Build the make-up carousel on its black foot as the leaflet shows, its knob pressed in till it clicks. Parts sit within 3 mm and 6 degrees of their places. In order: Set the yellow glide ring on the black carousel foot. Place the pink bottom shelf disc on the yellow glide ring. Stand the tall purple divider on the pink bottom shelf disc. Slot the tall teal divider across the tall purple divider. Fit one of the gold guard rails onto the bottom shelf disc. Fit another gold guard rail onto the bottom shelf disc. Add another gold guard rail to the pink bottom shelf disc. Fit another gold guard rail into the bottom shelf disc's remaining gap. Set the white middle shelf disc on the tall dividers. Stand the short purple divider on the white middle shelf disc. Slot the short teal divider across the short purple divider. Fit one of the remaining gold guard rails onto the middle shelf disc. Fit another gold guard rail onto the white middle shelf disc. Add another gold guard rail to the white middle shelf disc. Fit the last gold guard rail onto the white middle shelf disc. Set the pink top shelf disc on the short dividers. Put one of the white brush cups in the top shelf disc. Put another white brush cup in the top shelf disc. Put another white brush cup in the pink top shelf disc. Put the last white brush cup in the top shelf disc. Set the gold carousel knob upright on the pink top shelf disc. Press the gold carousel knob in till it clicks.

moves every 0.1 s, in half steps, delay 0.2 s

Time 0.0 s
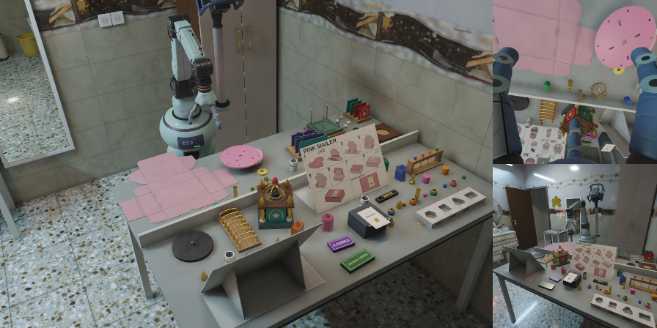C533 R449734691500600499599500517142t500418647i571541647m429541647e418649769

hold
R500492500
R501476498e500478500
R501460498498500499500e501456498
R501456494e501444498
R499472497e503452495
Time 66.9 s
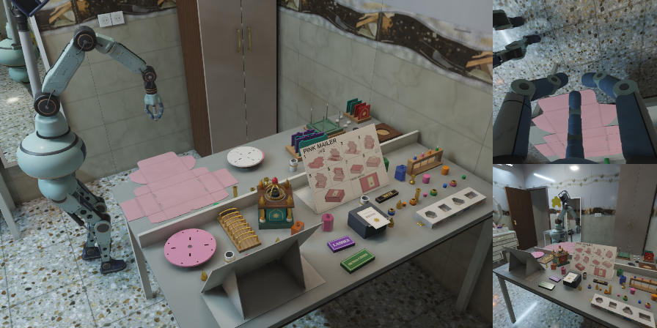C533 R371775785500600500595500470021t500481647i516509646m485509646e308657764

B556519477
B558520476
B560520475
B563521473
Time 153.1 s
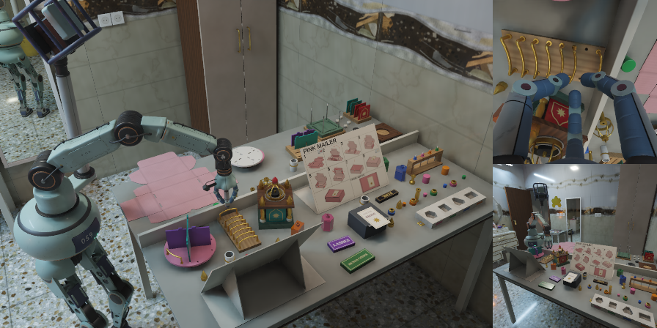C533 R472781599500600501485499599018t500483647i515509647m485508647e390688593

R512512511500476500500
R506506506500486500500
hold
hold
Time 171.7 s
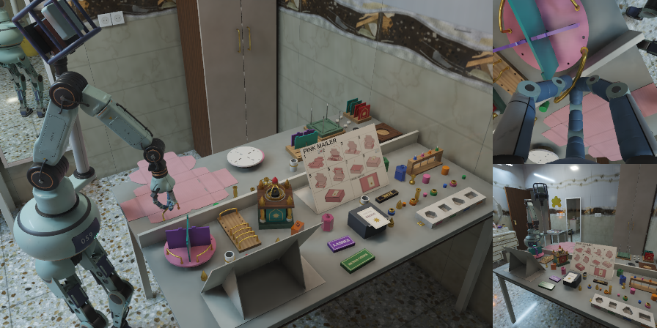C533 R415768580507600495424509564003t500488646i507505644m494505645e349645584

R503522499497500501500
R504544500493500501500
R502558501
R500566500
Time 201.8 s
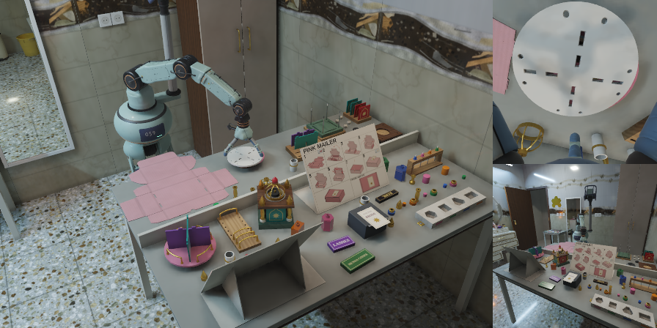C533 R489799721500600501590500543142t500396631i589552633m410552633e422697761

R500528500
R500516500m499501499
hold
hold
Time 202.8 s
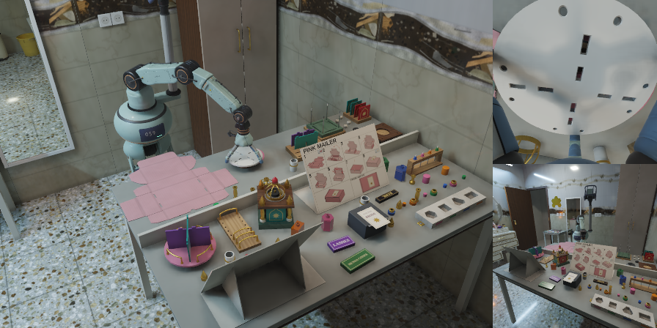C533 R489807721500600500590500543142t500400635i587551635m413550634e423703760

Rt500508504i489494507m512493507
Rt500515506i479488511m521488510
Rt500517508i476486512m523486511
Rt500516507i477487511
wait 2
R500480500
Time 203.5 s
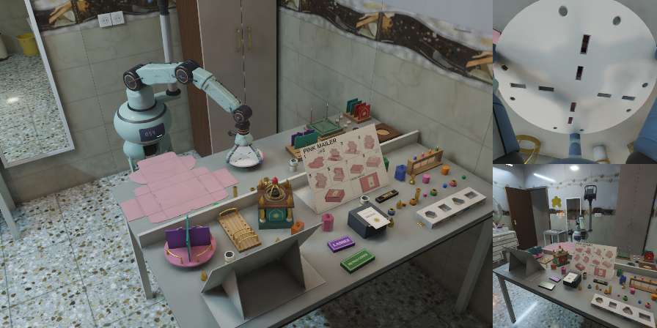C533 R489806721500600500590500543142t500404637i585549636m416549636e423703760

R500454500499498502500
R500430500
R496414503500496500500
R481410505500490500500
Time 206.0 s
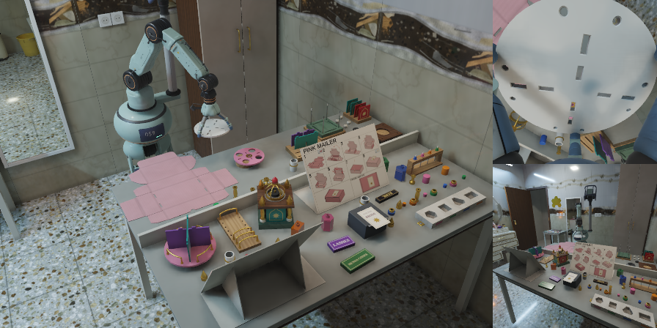C533 R449769732500600500561500579142t500404638i585549636m416549636e392654771

B504482487
Rt501515506i476487511 B505479485
B505477483
B505474481
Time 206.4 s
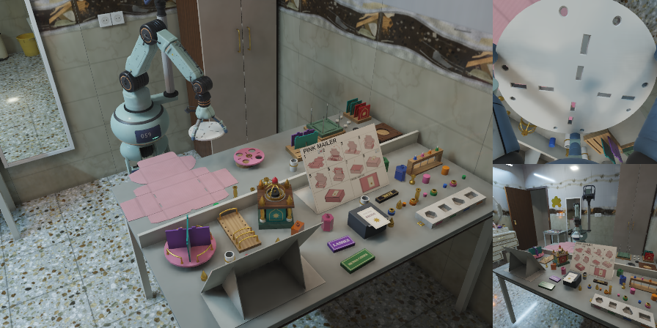C533 R442769725500600500564500577142t500404638i585549636m416549636e386654766

B506472480
B506469478
B507467476
B507466475
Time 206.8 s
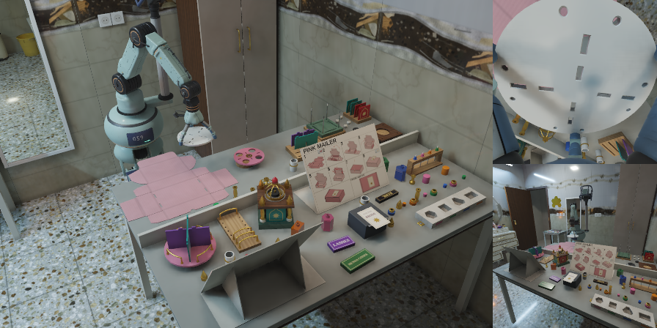C533 R428769712500600500568500573142t500405637i585549636m416549636e375654756

B507465475
B507463473
B508463473
B508462472
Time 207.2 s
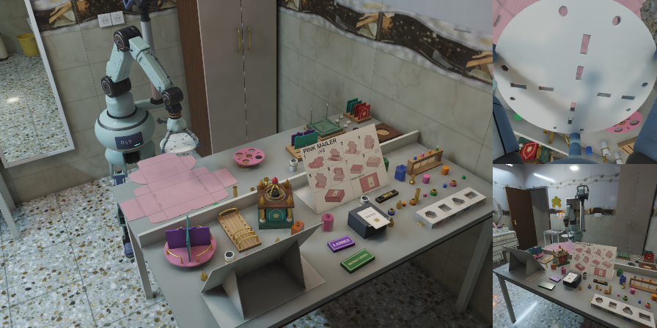C533 R409769696500600500574500568142t500405637i585549636m416549636e359654745

B508462472
B508462472
B508462472
B507462472
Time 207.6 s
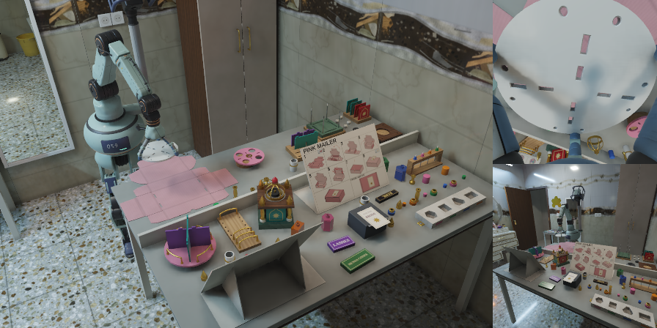C533 R386769681500600500579500561142t500404637i585549636m416549636e340654733

B507463473
Rt501515506i475488511m522487510 B508463474
B507466476
B507467476
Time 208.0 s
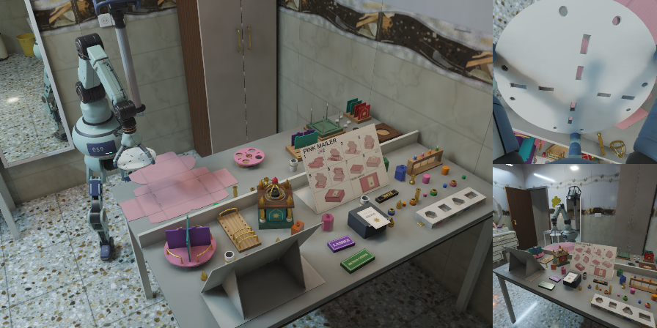C533 R362769667500600500584500554142t500405637i585549636m416549636e321654723

B507469477
B506471479
B505473480
B505476482
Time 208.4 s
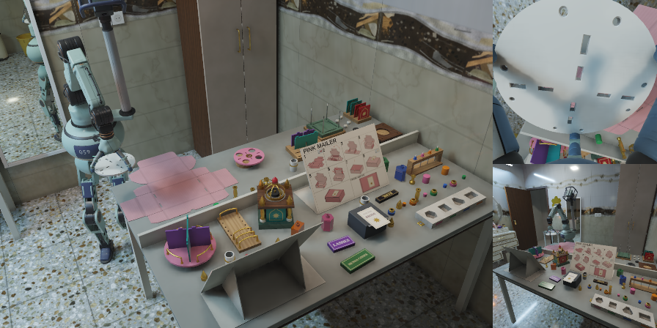C533 R340769657500600500588500548142t500404637i585549636m416548636e303654716

B505478484
B504482487
B503485489
B503488491
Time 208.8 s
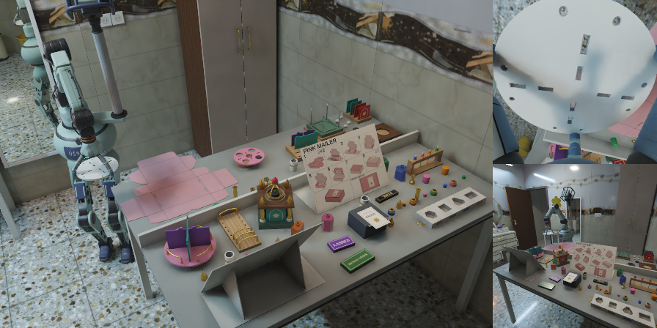C533 R323769650500600500590500543142t500404637i585549636m416548636e290654711

B502491494
B501494496
Rt501515507i476487511m523489510
B503499502
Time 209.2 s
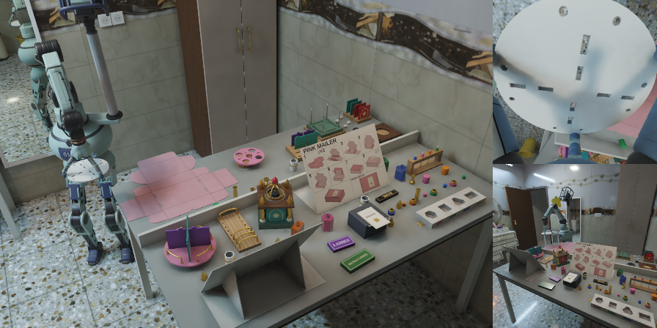C533 R314769647500600500592500540142t500404637i585549636m416548636e283654709

B508497507
B515495513
B522493518
B528490524
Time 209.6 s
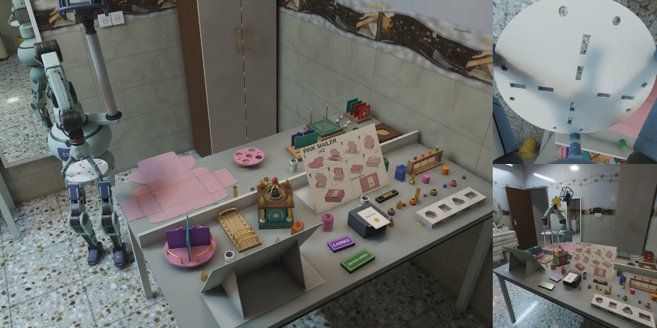C533 R314769647500600500591500541142t500404637i585549636m416549636e282654708

B533489528
B539487534
B544486538
B549484542
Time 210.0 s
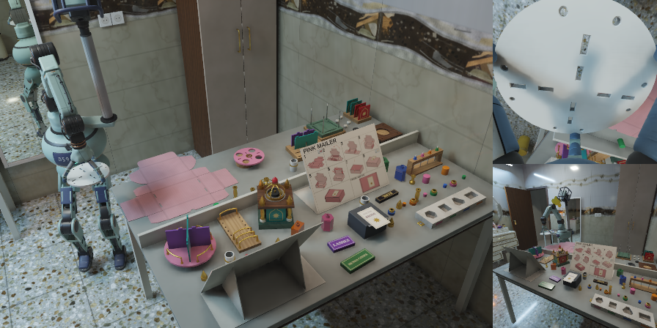C533 R318769639500600500588500547142t500404637i585549636m416549636e282654698

B554483546
B558482550
B561482552
B563482554
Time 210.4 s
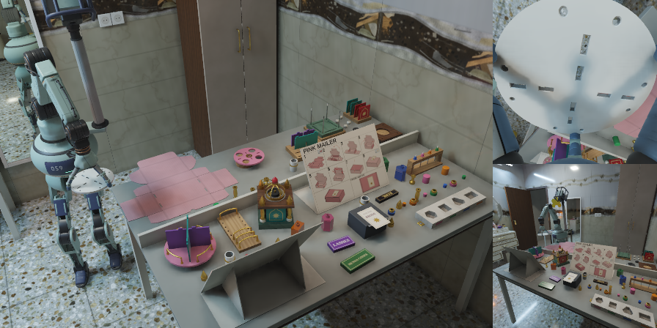C533 R327769626500600500581500558142t500404637i585549636m416549636e283654680

B564481555
B566480558
B568480558
B569479559
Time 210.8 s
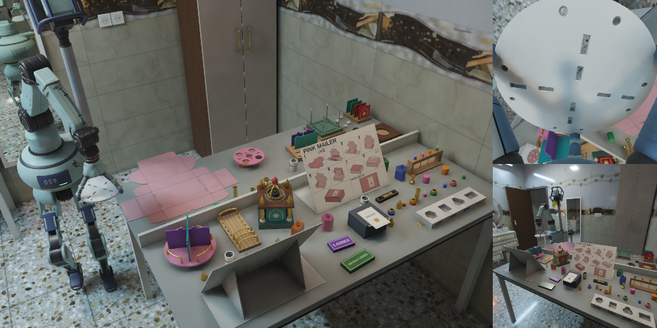C533 R341769611500600500571500571142t500404637i585549636m416549636e289654657

B568480558
B568480559
B566480557
B564480555
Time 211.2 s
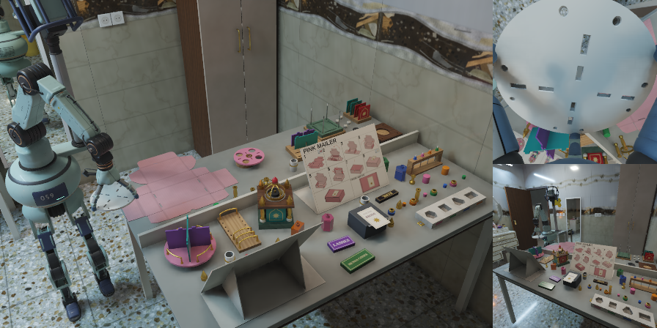C533 R358769597500600500557500582142t500404637i585549636m416549636e299654633

B561482552
B558483550
B554483546
B551484544
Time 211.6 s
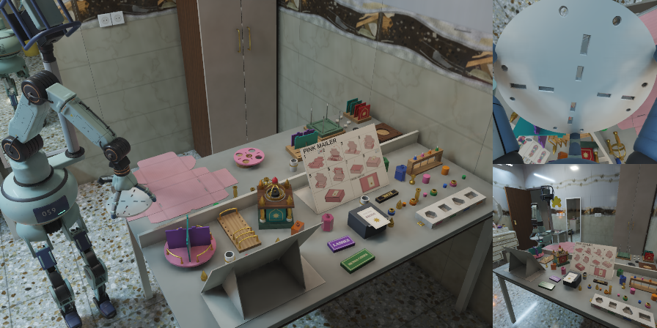C533 R377769587500600500542500591142t500404637i585549636m416549636e313654613

B545486540
B541487536
B535488530
B528490524
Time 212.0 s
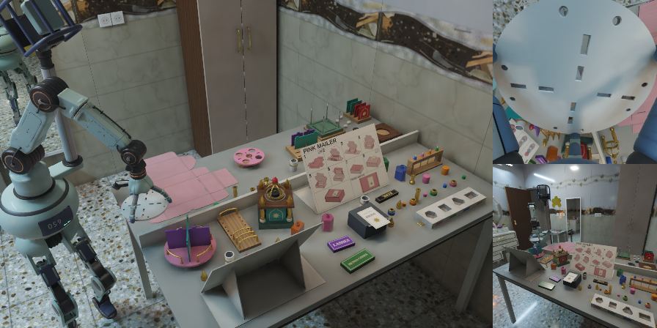C533 R393769582500600500529500596142t500404637i585549636m416549636e326654599

B523492520
B517494515
B511497510
hold
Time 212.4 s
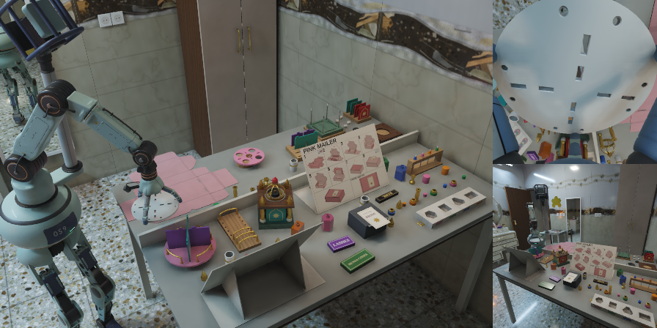C533 R403769580500600500521500598142t500404637i585549636m416549636e334654591

hold
hold
hold
hold
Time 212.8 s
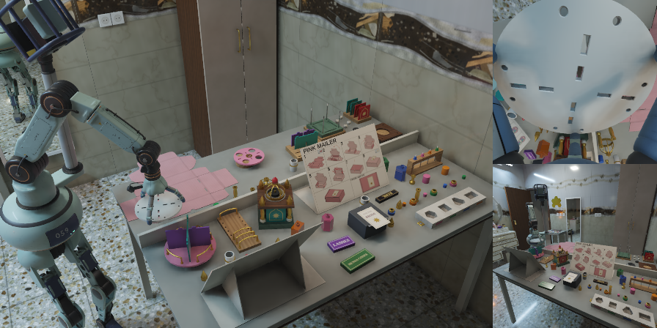C533 R405769580500600500520500598142t500404637i585549636m416549636e337654590

Rt501515507i475487511m521489510
hold
hold
R476496494501500503500
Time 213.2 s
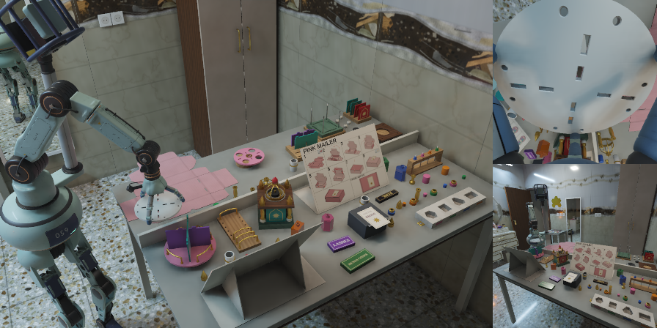C533 R405769580500600500520500598142t500404637i585549636m416549636e336654590

R452494487502502508500
R444492485503504520500
R449492485503506531500
R463494488505508537500
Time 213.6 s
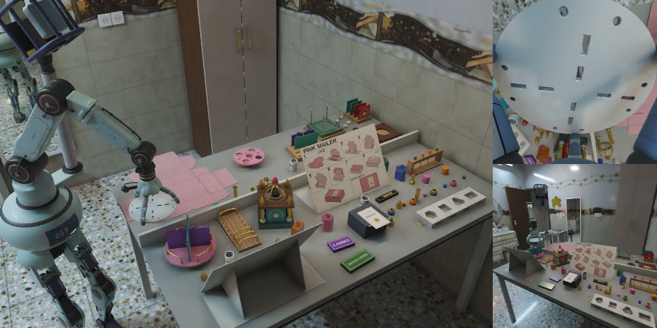C533 R398768578495600501521500598142t500404637i585549636m416549636e334652589

R478496495505508537500
R489500496503506531500
R493500496502504526500
R494500499502504522500
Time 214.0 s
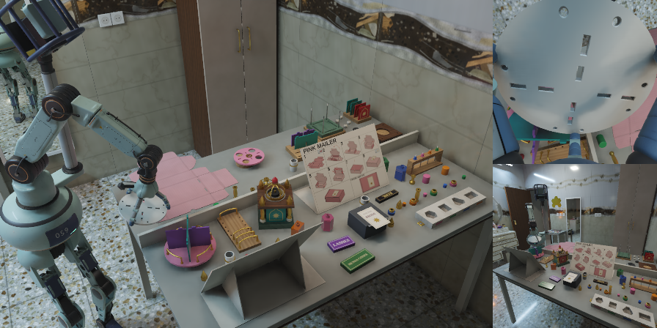C533 R390767576470595504526504597142t500404637i585549636m416549636e339656587

R496498500502502517500
R497498498
R498500499
R500500500499500502500
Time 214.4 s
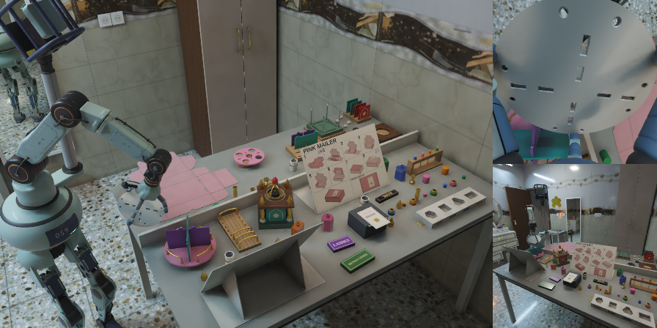C533 R389767576456590506527507596142t500404637i584549636m416549636e345662586

hold
hold
R522502494499500493500
R547506485499500486500
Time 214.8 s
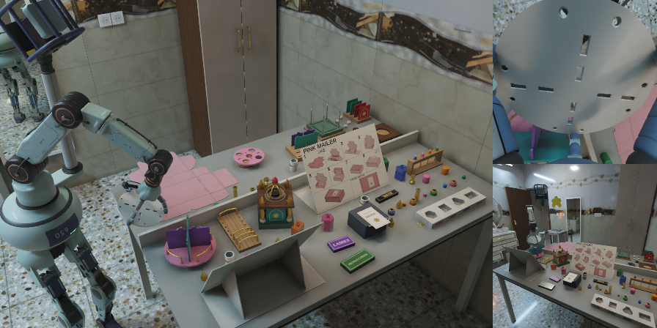C533 R389767576455589506527507596142t500404637i584549636m416549636e346663586

R568512481498500478500
R579516478498500476500
R582514477496500475500
R582514477496500475500
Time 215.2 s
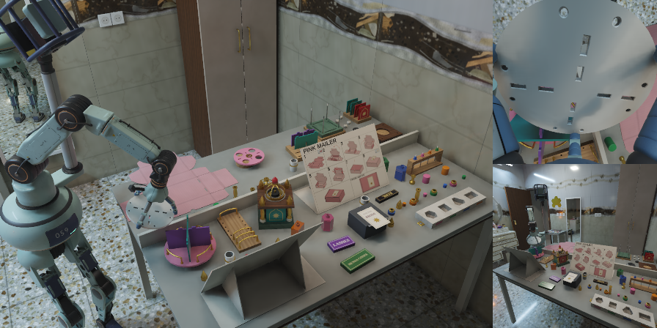C533 R400769573466594505528505596142t500404637i584549636m415549636e348666585

R583516478497500473500
R579516478497500473500
R573514479498500476500
R565514481497500480500
